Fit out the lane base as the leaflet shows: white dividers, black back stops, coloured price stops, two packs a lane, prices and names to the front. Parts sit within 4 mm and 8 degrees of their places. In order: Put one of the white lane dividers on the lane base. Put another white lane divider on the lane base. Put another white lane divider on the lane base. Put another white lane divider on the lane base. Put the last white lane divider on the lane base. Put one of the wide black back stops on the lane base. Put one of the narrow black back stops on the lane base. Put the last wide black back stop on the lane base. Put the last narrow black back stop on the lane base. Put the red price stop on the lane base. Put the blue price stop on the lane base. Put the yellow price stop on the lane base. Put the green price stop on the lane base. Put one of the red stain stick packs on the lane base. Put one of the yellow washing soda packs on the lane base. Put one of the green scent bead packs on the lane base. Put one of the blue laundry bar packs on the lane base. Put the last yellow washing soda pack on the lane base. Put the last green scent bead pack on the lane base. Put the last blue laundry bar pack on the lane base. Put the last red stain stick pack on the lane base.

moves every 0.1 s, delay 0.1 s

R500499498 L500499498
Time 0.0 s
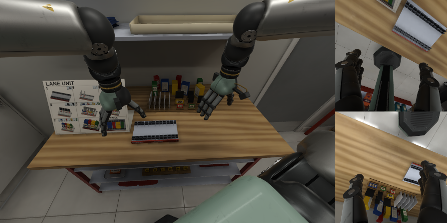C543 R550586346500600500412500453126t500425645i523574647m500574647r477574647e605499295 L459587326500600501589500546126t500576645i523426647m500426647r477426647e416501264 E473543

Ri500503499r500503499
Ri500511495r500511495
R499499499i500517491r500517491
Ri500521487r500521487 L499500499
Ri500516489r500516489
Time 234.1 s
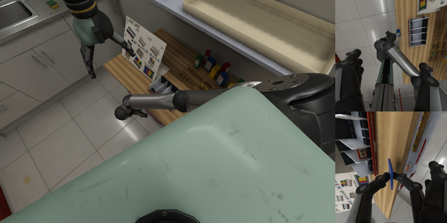C566 R461693347532575558459566437000t500490644i523585642m500507646r477585642e521616310 L452578329500600501585500552126t500576645i523426647m500426647r477426647e415492264 E469566

R501489499498500502500r500499501
R501494500r500501500
R500497500500500501500
Ri500501500m500494498
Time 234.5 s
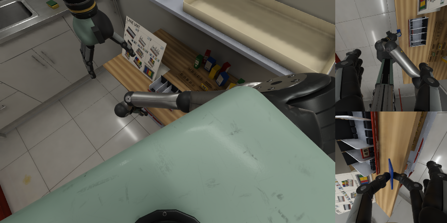C566 R461690348530577557458564436000t500490645i523583642m500508646r477584642e523618310 L452578329500600501585500552126t500576645i523426647m500426647r477426647e415492264 E469566

hold
hold
R502495501499501501500
R504491504498503503500
R507490510495506507500
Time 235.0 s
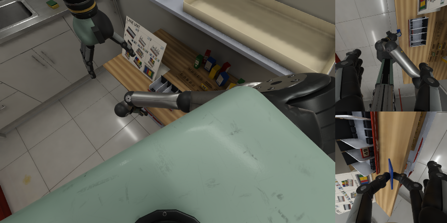C566 R461689348529578555456562435000t500490645i523585642m500508646r477584642e525618309 L452578329500600501585500552126t500576645i523426647m500426647r477426647e415492264 E469566

R510489516493508510500
R512488520492509511500
R512488520492509512500
R513488521492510513500
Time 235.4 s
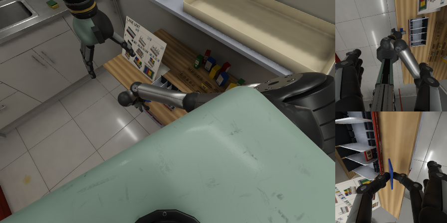C566 R465684355523587543440548436000t500490645i523585642m500508646r477584642e532621308 L452578329500600501585500552126t500576645i523426647m500426647r477426647e415492264 E469566

R512488520492510513500
R512488520493510513500
R512489520493510513500
R512489520492510513500
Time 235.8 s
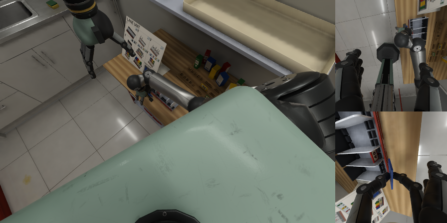C566 R470680364510595530423527442000t500490645i523585642m500508646r477584642e535624303 L452578329500600501585500552126t500576645i523426647m500426647r477426647e415492264 E469566

R512490520492510513500
R512492520494510513500
R513494520494510513500
R512496518495509513500
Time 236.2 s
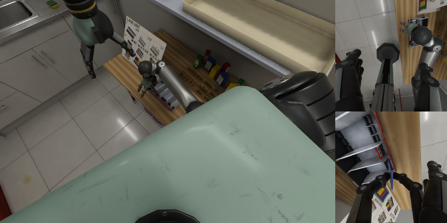C566 R475676373494598519412504452000t500490645i523585642m500508646r477584642e532625299 L452578329500600501585500552126t500576645i523426647m500426647r477426647e415492264 E469566

R511499516496509512500e498497506
R507502511497506509500
R505502508499504506500
hold
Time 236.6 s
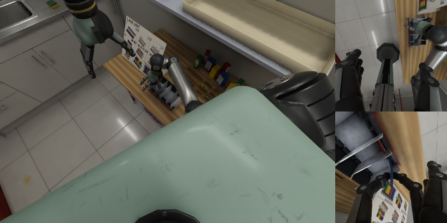C566 R478676379480597515408487462000t500490645i523585642m500508646r477584642e532625301 L452578329500600501585500552126t500576645i523426647m500426647r477426647e414492264 E469566

R501499500t500505498m500496499
R500498499500500500500
hold
Rt500505498m500494498
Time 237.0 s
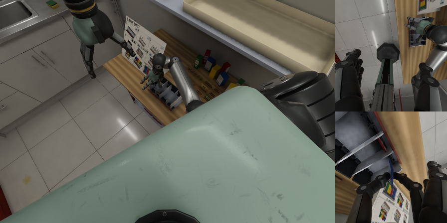C566 R479677380479597515408486464000t500490645i523585642m500508647r477584642e532625301 L452578329500600501585500552126t500576645i523426647m500426647r477426647e415492264 E469566

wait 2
R499499498
hold
R499498498
hold
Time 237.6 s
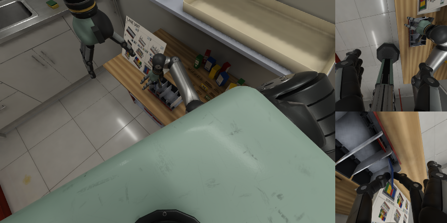C566 R478677380479597515408486463000t500490645i523585642m500508647r477584642e532625301 L452578329500600501585500552126t500576645i523426647m500426647r477426647e415492264 E469566

hold
R500499499
R500501499500500501500
R500503498500501501500
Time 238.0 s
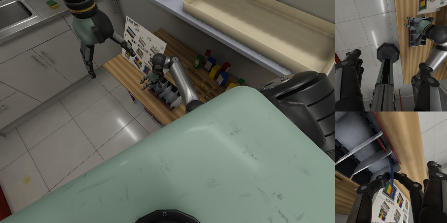C566 R478677380479597515408485464000t500490645i523585642m500508647r477584642e532625301 L452578329500600501585500552126t500576645i523426647m500426647r477426647e415492264 E469566

R499506497500500501500
R499508497500497501500
R499509497500492500500
R498509497500487500500
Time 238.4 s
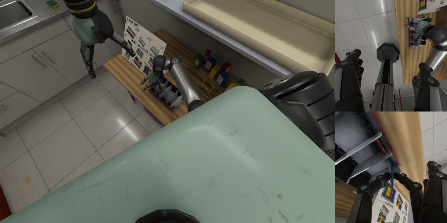C566 R478681380477596513410485459000t500490645i523585642m500508647r477584642e535625302 L452578329500600501585500552126t500576645i523426647m500426647r477426647e414492264 E469566

R498507498500484500500
R499506497500483500500
R498507497500482500500
R498507497500483500500
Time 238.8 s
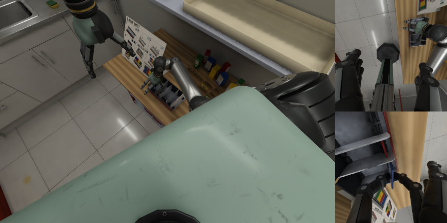C566 R477684379475597507423485438000t500490645i523585642m500508647r477584642e536622307 L452578329500600501585500552126t500576645i523426647m500426647r477426647e415492264 E469566

R499507497500486500500
R500506498500490500500
R500504499500495500500
R500502498
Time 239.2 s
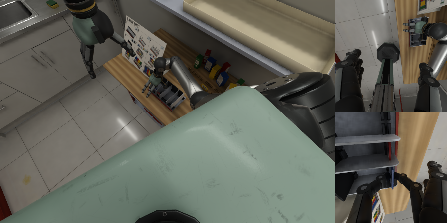C566 R477688378474597503434485427000t500490645i523585642m500508647r477584642e537620311 L452578329500600501585500552126t500576645i523426647m500426647r477426647e414492264 E469566

hold
hold
hold
R499499499
R499501499501500501500
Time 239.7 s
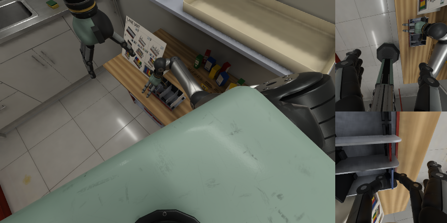C566 R477688378474597503434485427000t500490645i523585642m500508647r477584642e537620311 L452578329500600501585500552126t500576645i523426647m500426647r477426647e414492264 E469566

R499503499
R500504498500500501500
R500504498
R500504498
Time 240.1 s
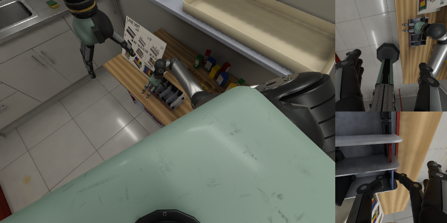C566 R476690378473596503434484427000t500490645i523585642m500508647r477584642e538621310 L452578329500600501585500552126t500576645i523426647m500426647r477426647e414492264 E469566

R500504499
R500504499
R500504499
R500504498
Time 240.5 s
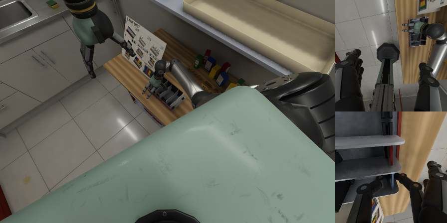C566 R476692379473596503434484427000t500490645i523585642m500508647r477584642e539621311 L452578329500600501585500552126t500576645i523426647m500426647r477426647e415492264 E469566

R500502498
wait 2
Rt500502499m500497499
Rt500501500m500499500
R499498498t500499500m500501500
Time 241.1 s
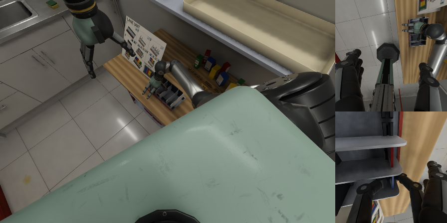C566 R476693379473596504434484427001t500490645i523585642m500509647r477584642e539621311 L452578329500600501585500552126t500576645i523426647m500426647r477426647e414492264 E469566

Rt500499500
Rt500498500m500501500
R500498499m500501500
Rt500495500i500501499m500505500r500501499
R500496499t500495500i500509494r500510494
R500491499t500496500i500513491r500513491
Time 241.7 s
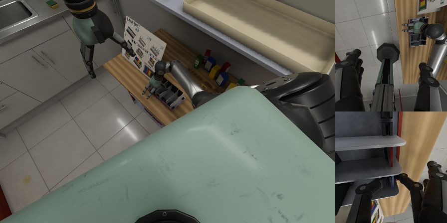C566 R476693378473596504434484427008t500487645i523585642m500512647r477585642e539621310 L452578329500600501585500552126t500576645i523426647m500426647r477426647e415492264 E469566

R500484499t500498500i500513491r500513491
R500475499i500510493r500510493
R501470499i500506495r500507495e487497500
R505475500502500501500i500504497
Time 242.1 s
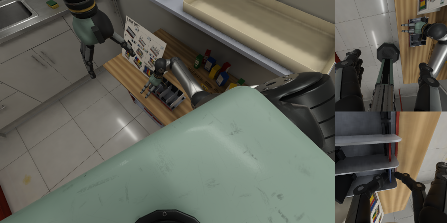C566 R476685379472596504434484427013t500484645i523600632m500514647r477600631e536621310 L452578329500600501585500552126t500576645i523426647m500426647r477426647e414492264 E469566

R511484500504500503500
R526490502507500507500r500501499
R539492504510500510500
R550493504511502509500e542515473
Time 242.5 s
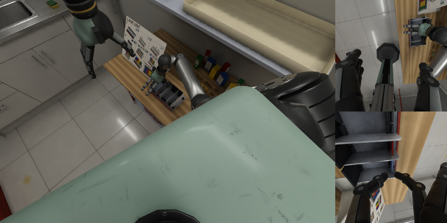C566 R485679380466593512435485425013t500484645i523603629m500514647r477602630e546625303 L452578329500600501585500552126t500576645i523426647m500426647r477426647e415492264 E469566

R555493503510503507500e538511473
R556494502508503504500e535506479
R554497502505503501500e539499487
R554500502503504499500e549492495
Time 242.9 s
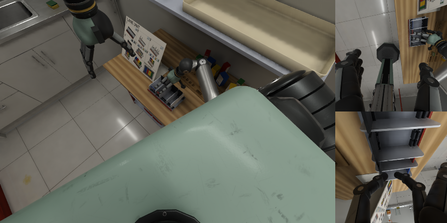C566 R507676382459588525433490426013t500484645i523602629m500514647r477602629e562628294 L452578329500600501585500552126t500576645i523426647m500426647r477426647e414492264 E469566

R555502503501504498500e557484501
R555505503500503497500e553481504
R555507502498503496500e546478505
R554509502497502496500e535481505
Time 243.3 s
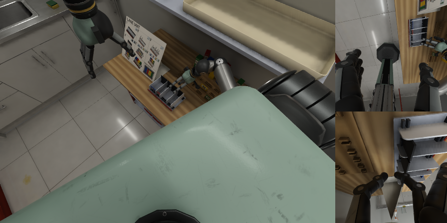C566 R531677384464589528429493430013t500484645i523602629m500514647r477602629e585620294 L452578329500600501585500552126t500576645i523426647m500426647r477426647e414492264 E469566

R553509503497502496500
R552510501496502496500e524482508
R552509499495502496500e525477511
R548508498494501497500
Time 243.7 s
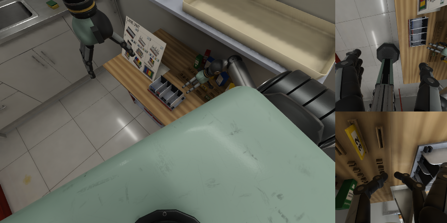C566 R554681385470592524427494432013t500484645i523602629m500514647r477602629e596612296 L452578329500600501585500552126t500576645i523426647m500426647r477426647e414492264 E469566

R539507497495501498500e515483511
R526505497496501498500e512486509
R516504496497501499500e507490507
R507501497e503495505
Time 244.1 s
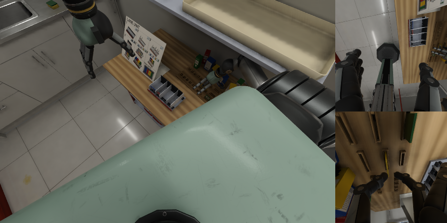C566 R569685385472594518426491434013t500484645i523602629m500514647r477602629e601606299 L452578329500600501585500552126t500576645i523426647m500426647r477426647e413492264 E469566

hold
hold
hold
R497503501
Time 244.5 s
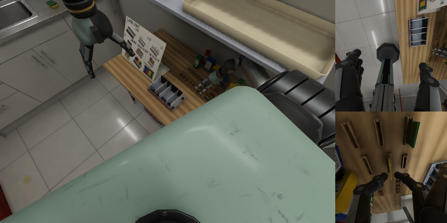C566 R570685384472595517425490434013t500484645i523602629m500514647r477602629e602605300 L452578329500600501585500552126t500576645i523426647m500426647r477426647e414492264 E469566

R495507502500499499500t500502500m500497499
R496511501t500505500m500494499
R499512500m500494500
R500508499t500505500m500495500
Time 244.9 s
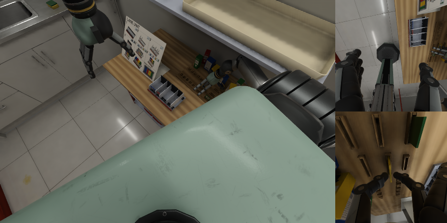C566 R569690385473595517426491433006t500487645i523602629m500510646r477602629e600607301 L452578329500600501585500552126t500576645i523426647m500426647r477426647e414492264 E469566

Rt500505500m500495500
Rt500505500m500495500
Rt500502499m500496498
Rt500505497i500498502m500490495r500496503
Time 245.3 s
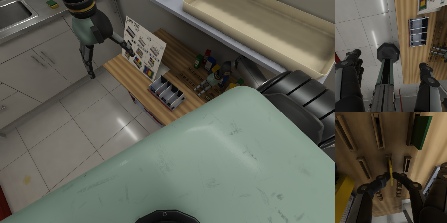C566 R569690385473595517426491433001t500490645i523602629m500508648r477602629e600607301 L452578329500600501585500552126t500576645i523426647m500426647r477426647e414492264 E469566

R499498499t500509495i500494505m500484491r500494505
R499492499t500510495i500493505r500494505
R499487498i500494505m500484492r500494505
R498486495i500494505r500494505
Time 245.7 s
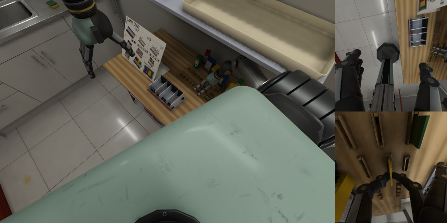C566 R569688385473595517426491433000t500490644i523596635m500507646r477596635e600606301 L452578329500600501585500552126t500576645i523426647m500426647r477426647e414492264 E469566

R495488491500500499500i500493505r500493505
R486491481499501497500r500493504
R478493471499501496500e507499487
R473494463499501496500i500495503r500495503e513494488
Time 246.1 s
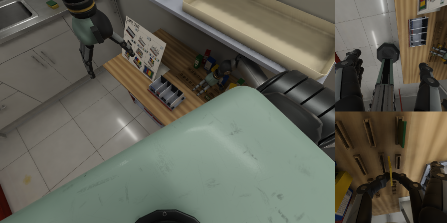C566 R563685378477596516425493434000t500490644i523589640m500507646r477587640e603606296 L452578329500600501585500552126t500576645i523426647m500426647r477426647e414492264 E469566

R470494458498501496500t500510496i500494503r500493504e514491490
R470494456498501497500e513490494
R472493456498501498500i500496502e510491495
R471491457498503499500i500495502r500497501e509491498
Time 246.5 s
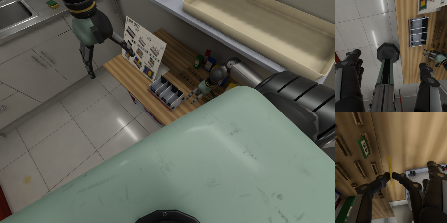C566 R551683360482597514424495436000t500490644i523583643m500507646r477581644e609602292 L452578329500600501585500552126t500576645i523426647m500426647r477426647e414492264 E469566

R468489460498504501500e505494500
R466488470498505504500e502494507
R462486479498505505500i500498501r500498501e496499512
R457483490499506506500e490501519
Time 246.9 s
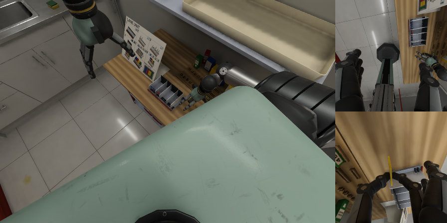C566 R536678347480597513419491442000t500490645i523579644m500507646r477579645e610600295 L452578329500600501585500552126t500576645i523426647m500426647r477426647e414492264 E469566

R453483499500507507500e483506522
R451484507501508506500e477509526
R451487512501508505500e470513526
R452490517502509504500e465512529
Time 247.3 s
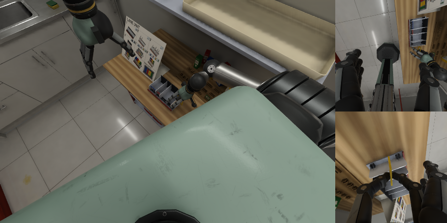C566 R515672349473595517414484451000t500490645i523578645m500507646r477578645e601604305 L452578329500600501585500552126t500576645i523426647m500426647r477426647e414492264 E469566

R455495520502510501500e464510530
R462501520503510498500e461508528
R472506517503509496500e463509519
R482508512502507496500
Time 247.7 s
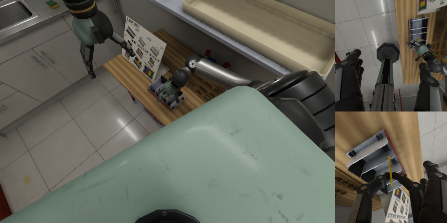C566 R499673358478595524407487464000t500490645i523578645m500507646r477578645e585608315 L452578329500600501585500552126t500576645i523426647m500426647r477426647e414492264 E469566

R490506507502504497500
R496503502
hold
hold
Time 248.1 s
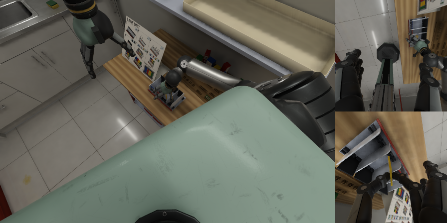C566 R497675360481595526406490468000t500490645i523578645m500507646r477578645e580610317 L452578329500600501585500552126t500576645i523426647m500426647r477426647e414492264 E469566

hold
R499502500
R499505500501499499500
R499507499501497499500
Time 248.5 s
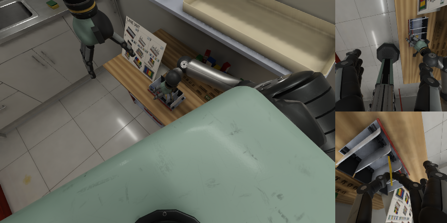C566 R497676361482595526406491467000t500490645i523578645m500507646r477578645e580610316 L452578329500600501585500552126t500576645i523426647m500426647r477426647e414492264 E469566

R499508498500494500500
R499509497500490500500
R498508496500485500500
R498507497500483500500
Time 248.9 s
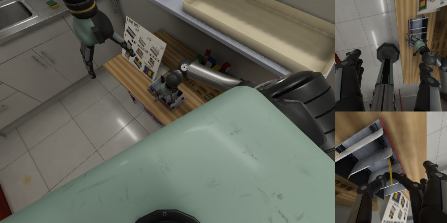C566 R496680360478595523412491453000t500490645i523578645m500507646r477578645e582609316 L452578329500600501585500552126t500576645i523426647m500426647r477426647e414492264 E469566

R499507498500482500500
R499507497500483500500
R498507497500484500500
R498507498500488500500
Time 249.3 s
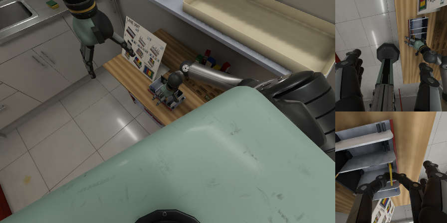C566 R495684359473595517427491433000t500490645i523578645m500507646r477578645e583607317 L452578329500600501585500552126t500576645i523426647m500426647r477426647e414492264 E469566

R499507498500493500500
hold
R500500498
hold
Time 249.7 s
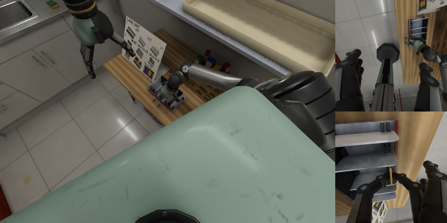C566 R495686359472595515431491428000t500490645i523578645m500507646r477578645e583607318 L452578329500600501585500552126t500576645i523426647m500426647r477426647e414492264 E469566

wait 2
R500500499
R499501500501499500500
R499503500
R499503499500500500500
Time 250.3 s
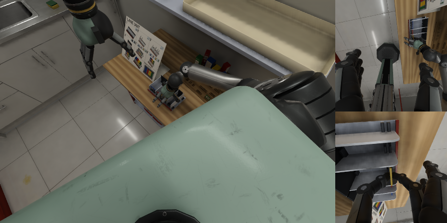C566 R495687359472595515432492428000t500490645i523578645m500507646r477578645e583607317 L452578329500600501585500552126t500576645i523426647m500426647r477426647e414492264 E469566

R499504498m500485493
R500504499
R500504499
R500503498
